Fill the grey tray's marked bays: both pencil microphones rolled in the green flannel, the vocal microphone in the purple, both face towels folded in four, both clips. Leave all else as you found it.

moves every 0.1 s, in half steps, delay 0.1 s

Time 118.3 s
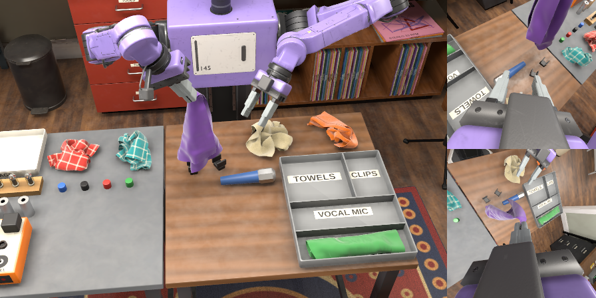C546 R478696484547587516588455487002e416695532 L515743514452570448427500568050e613694581

L485504494500486500500
L477508493500478500500e464456497
L471508492500470500500e451448489
L465510491500466500495e440446482
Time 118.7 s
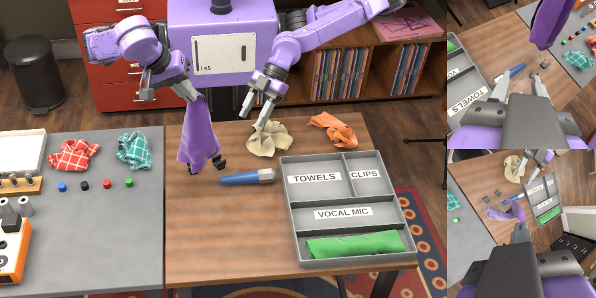C546 R478696484547587516588455487002e416695532 L513744514455571445422500563047e610689580

L463508491500462500500e426438480
L461510491500460500500e418438479
L461508491500460500500e409438484
L461508493500462502497e411448486
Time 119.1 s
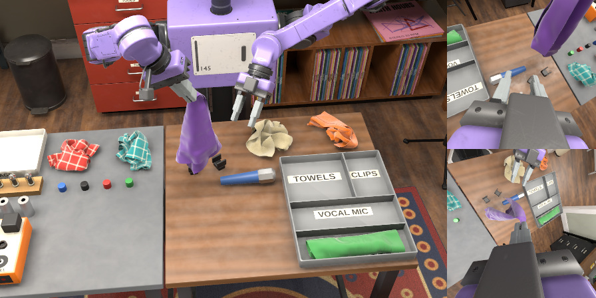C546 R478696484547587516588455486002e417695532 L508745513467571438412500548042e598680575

L465508493502464502500e412452494
L467506491502464502500e413456498
L469506490500464500500e414464496
L467506488500464500497e415474490
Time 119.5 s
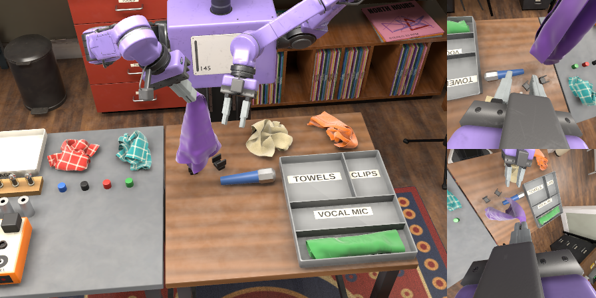C546 R478696484547587516588455487002e417695532 L501746512481571432404500527039e582673571

L466508485500464500500e412478494
L466506483500464500500e409478502
L466506483500464500500e408480510
L468504484500466500500
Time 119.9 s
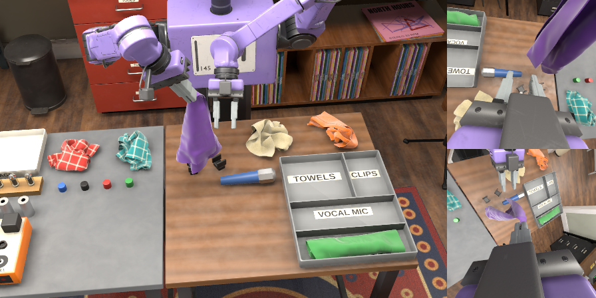C546 R478696484547587516588455487002e417695532 L496746510496571430400500506036e567670568

L472504486500470500500
L476504487500474500497
L484504488500480500497
L489504490500486502500
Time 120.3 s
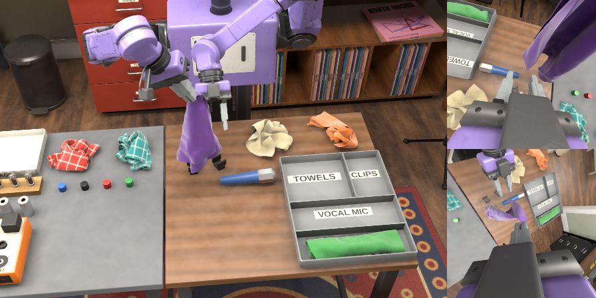C546 R478696484547587516588455487002e417695532 L490747508510571430401500486036e553668568

hold
L497504495
hold
hold
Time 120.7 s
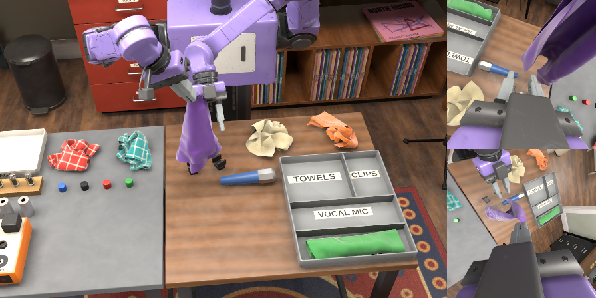C546 R478696484547587516588455487002e417695532 L489747507515571431402500478033e549669568

hold
L500502498
hold
hold
hold
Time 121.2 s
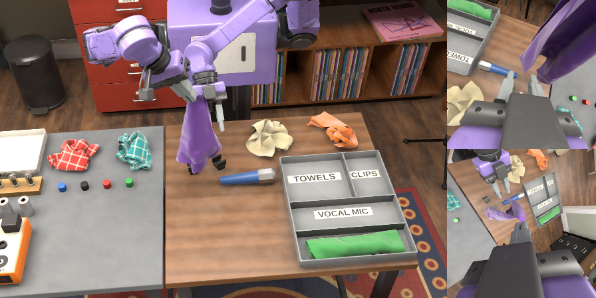C546 R478696484547587516588455487002e417695532 L488747507515571431402499478033e549669568

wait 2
L501504492
L500504486
L501506476
L500508468500498498497
L501508464e497504492
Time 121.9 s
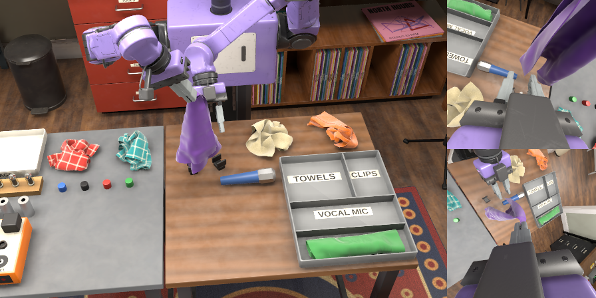C546 R478696484547587516588455487002e417695532 L489747505515571431402499478033e549669567

L501506462
L500506468
L501506476
L500504486
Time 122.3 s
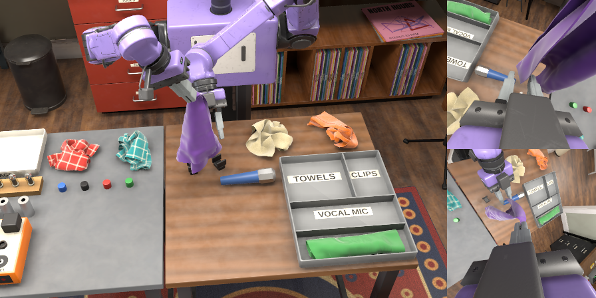C546 R478696484547587516588455487002e417695532 L489748500516571431403500477030e548671564

hold
hold
hold
L501504496500500500494
hold
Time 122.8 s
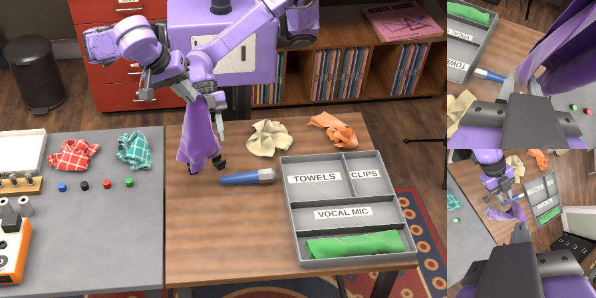C546 R478696484547587516588455487002e417695532 L489748498516571431403500477030e548672563

L500504498500500500494
hold
L500502498500500500494
hold
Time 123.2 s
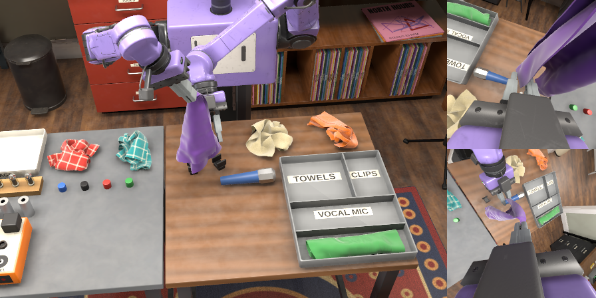C546 R478696484547587516588455487002e417695532 L489748498516571431403500477020e548672563

L501502496500500500497
hold
hold
hold
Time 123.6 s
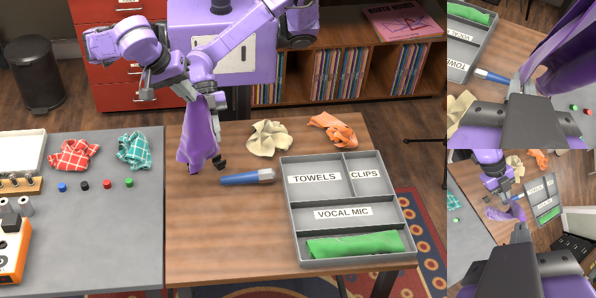C546 R478696484547587516588455487002e417695532 L489748498516571431403500477011e548672563

L498504498502500500497
hold
L498502498500500500497
L500502498
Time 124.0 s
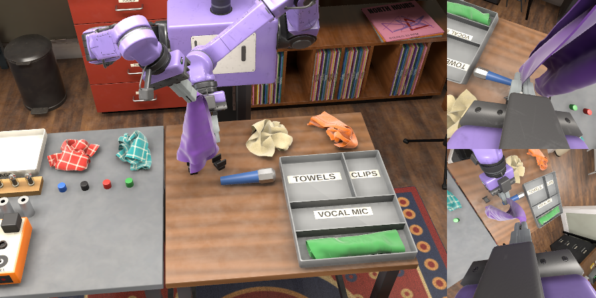C546 R478696484547587516588455487002e417695532 L489748498516571431403500477006e548672563

hold
L500504498500500500504
hold
hold
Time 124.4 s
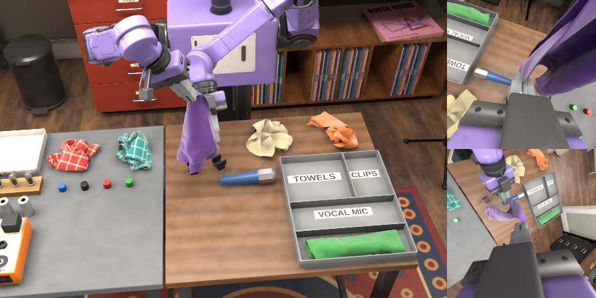C546 R478696484547587516588455487002e417695532 L489748498516571431403500477006e548672563

hold
hold
hold
hold
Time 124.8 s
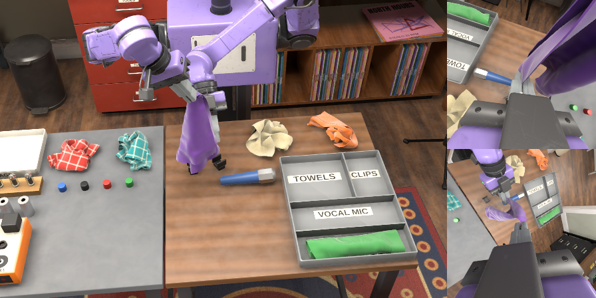C546 R478696484547587516588455487002e417695532 L489748498516571431403500477006e548672563

hold
R499502494500502500500 L506498497500504500500
R497502492502508500500 L515490496500508500500
R495502489502516500500e469504508 L529480494502514500500
R494504487504526501500 L541472493502518500500
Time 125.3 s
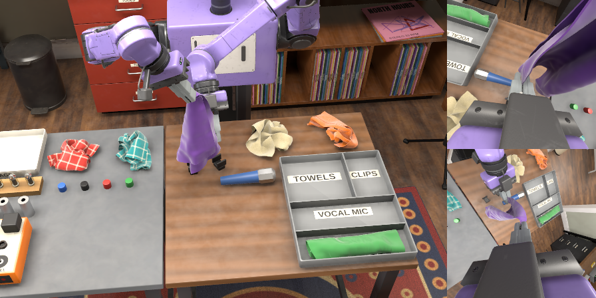C546 R478696484547587516588455485002e416695532 L490748498515571431402500479006e550671563

R490506486504532501500 L550464491502524500500e598492521
R488506484506536501500 L552462491500526500500e608500523
R488506486506538499500 L550460489500524500500
R488506484506538499500 L546462486500522500500
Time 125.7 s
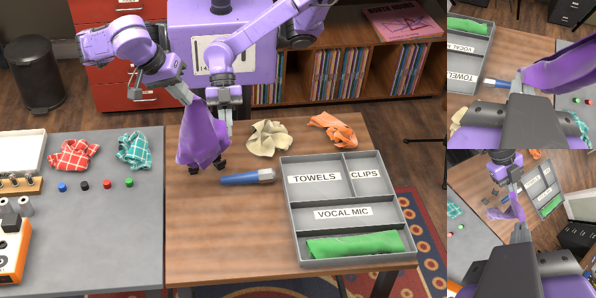C546 R476697482549587509583456467002e412697533 L498741497505571430400500494006e564671564

R488508484506538497500 L543464482500520500500
R488508482507538495500 L539464479500518500500
R490510483507540495500 L538464475500518500500
R493512481507542493500 L538464471500518500500
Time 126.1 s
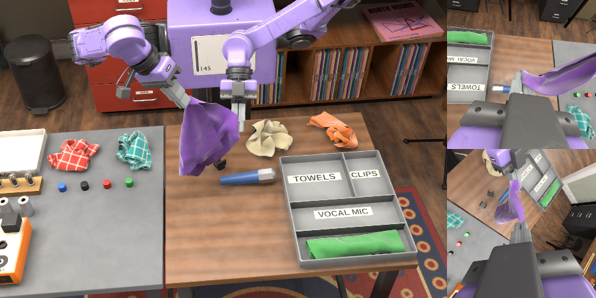C546 R474698480552585500573456448002e406697535 L505734494496571430400500506006e579674566

R493512481509546493500 L539464467500516500500
R491512481509546493500 L537464465500516500500
R490512483509546493500e457502522 L533464462500514500500e549524509
R490514483507546493500 L529466464500514500500e543524508
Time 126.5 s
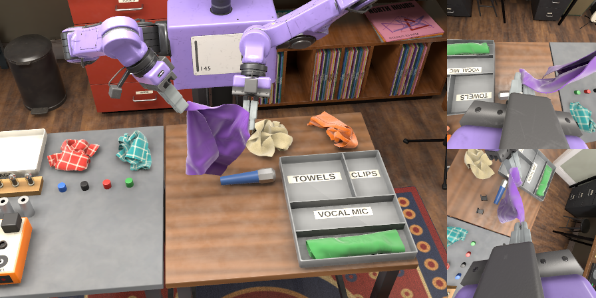C546 R473699477554584490555456429002e401698537 L512727489489571430401500516006e588678567

R492514483507546493500 L527468463500514500500e535520507
R492514483507544493500 L525470467500514500500
R492512485507542493500 L520472472500512500500
R494512485507540493500 L515476476500512500500
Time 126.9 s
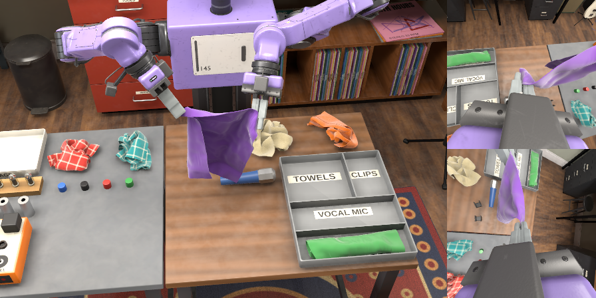C546 R471701475553582479532458415002e396699539 L516722484484571432403500524006e594683566

R494512487505540491500 L511478477500512502500
R494514487505542491500 L509478479500512502500
R494514487506542489500 L507478479500510500500
R494514487505544491500 L507478481500510500500
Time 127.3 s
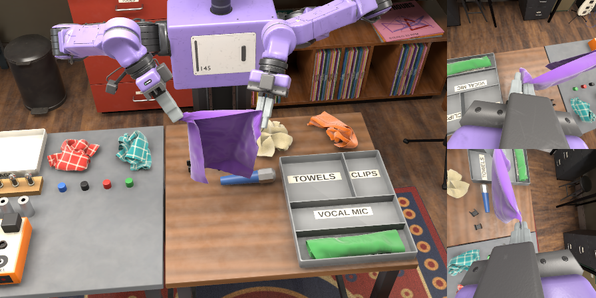C546 R470703473551580469508460409002e392699542 L518717480479571433405500530006e596685566

R492514487504544488500 L507478481500510500500
R491516489503544490500e474498525 L506480483500510500500
R493514489503542490500 L506480483500510500500
R493514489505540491500 L506482485500510500500
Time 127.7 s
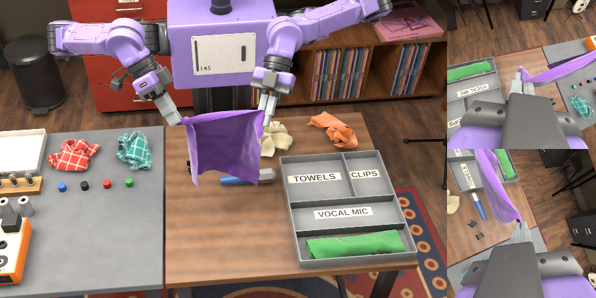C546 R469705472547578458482462409002e389698545 L519713478475571434407500536006e597686565

R493514489503536490500 L506482485500510500500
R493514491503534492500 L506484487500508502500
R493512491503530494500 L506488489500506502500
R493510493503526496500 L506490489500504502500
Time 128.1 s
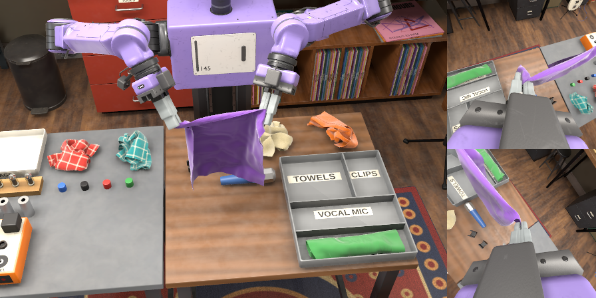C546 R468707471542576451462466414002e388698547 L520710476471571436409500541006e597687564

R493508493503520496500
R493508493502514498500 L505494493500502500500
hold
hold
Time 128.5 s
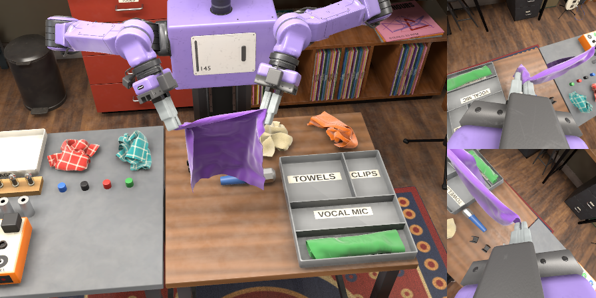C546 R468708470538576447452468419002e387697548 L520709475470571436410500543006e597688563

hold
hold
hold
hold
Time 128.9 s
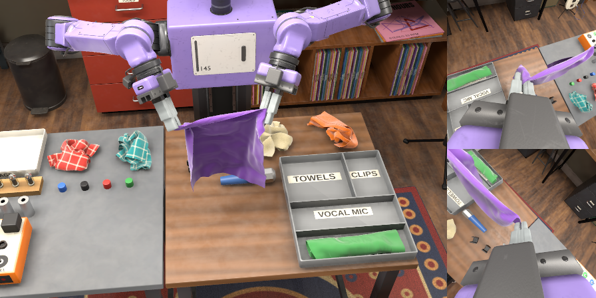C546 R468708470538576447451468419002e387696548 L520709475470571437410500543006e596688563

hold
hold
hold
hold
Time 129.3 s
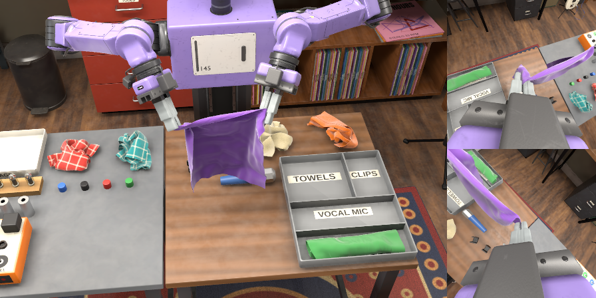C546 R468708470538576447451468419002e387696548 L520709475470571437410500543006e596688563

hold
hold
hold
hold
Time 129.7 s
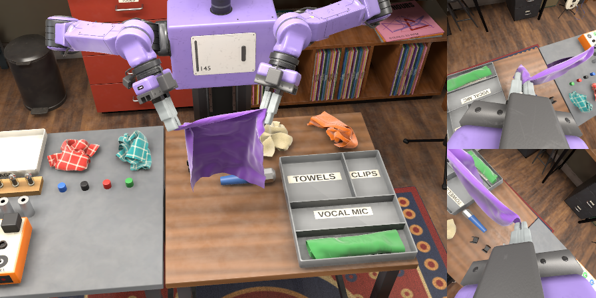C546 R468708470538576447451468419002e387696548 L520709475470571437410500543006e596688563

hold
hold
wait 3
R497504492497502504500 L505502493500498502500
R498504488495504503500 L504504488498498502500
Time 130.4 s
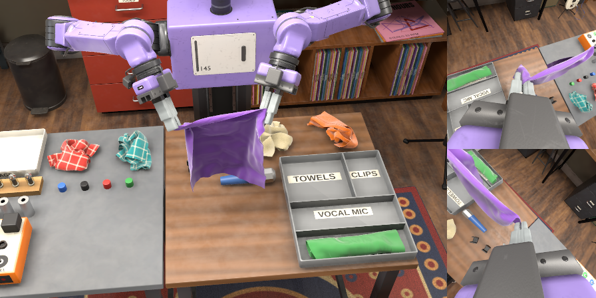C546 R468708470538576447451468419002e387696548 L520709475470571437410500543006e596688563

R499508480492508503500 L503506480495496503500
R500508472488510502500 L503506474493496505500
R503512464484514502500 L503508466491494505500e506504501
R505512460480516501500 L501508460489492505500
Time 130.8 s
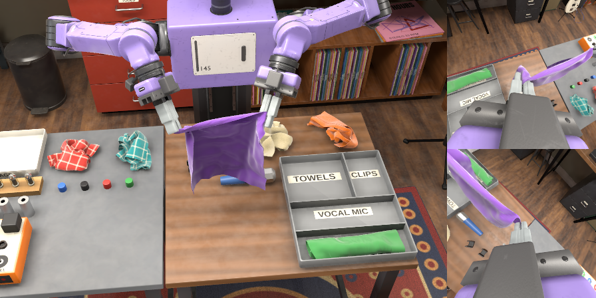C546 R468709467536573442448464423002e388696548 L520709472470569434409500542006e596688562

R506514456478516501500 L502510454489492505500
R506512454476518501500e500500500 L500510454487492506500
R506512454476518501500 L500512454489492507500
R508512455478518501500 L500510456489494507500
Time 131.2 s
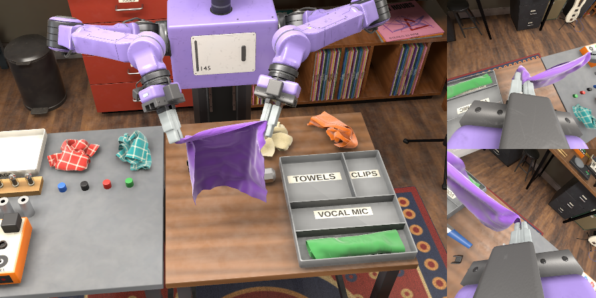C546 R469710462530566431442456432002e389696547 L520710466471565430408500539006e595689560

R508512459480516501500 L500510458489494507500
R507512465482514502500 L499508464489494505500
R504510472486510502500 L498508471
R503506480490506501500 L499506480495496503500
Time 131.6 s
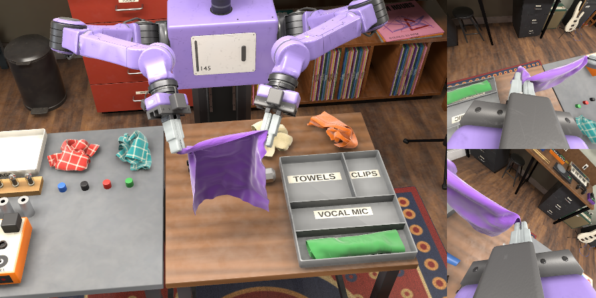C546 R471712455522556420436447445002e391696545 L519712459472559424406500535006e593690558

L500504488498498502500
hold
hold
L501502496
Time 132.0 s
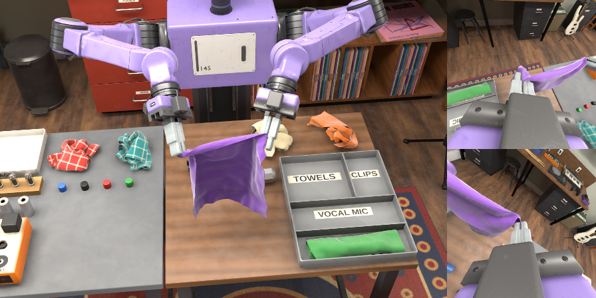C546 R471712453521554418435445447002e392696544 L519712457472557423406499534006e593690557

hold
hold
hold
hold
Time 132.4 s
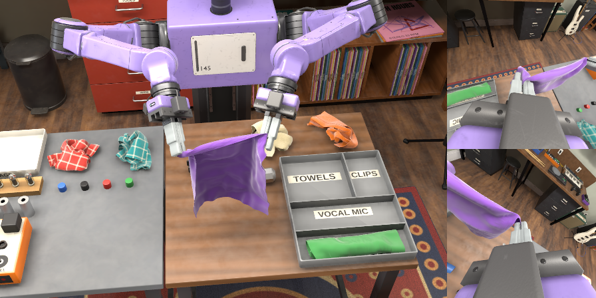C546 R471712453521554418435445447002e392696544 L519712457472557423406500534006e593690557

R498504498
hold
hold
hold
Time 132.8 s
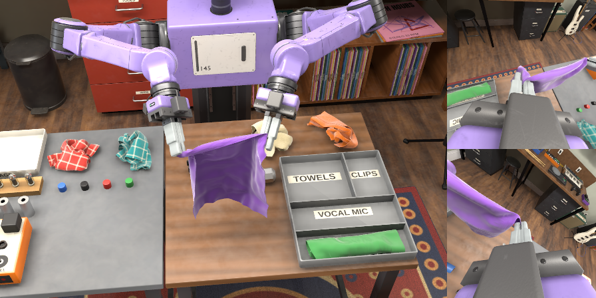C546 R471713453521554418435445447002e392696544 L519712457472557423406500534006e593690557

hold
hold
hold
hold
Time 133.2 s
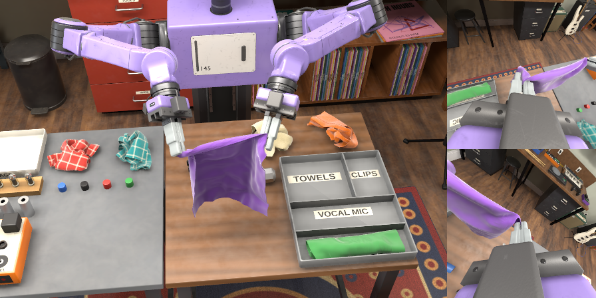C546 R471713453521554418435445447002e392696544 L519712457472557423406500534006e593690557

hold
hold
hold
hold
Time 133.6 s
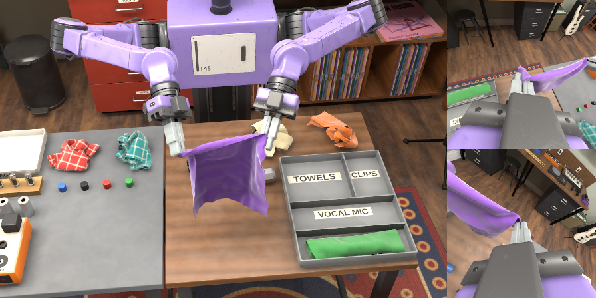C546 R471713453521554418435445447002e392696544 L519712457472557423406500534006e593690557

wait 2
R500506488 L502506488
R501510478 L501508478
R499516460 L501516460498498500500e495506491
R500522443 L499522445498498502500
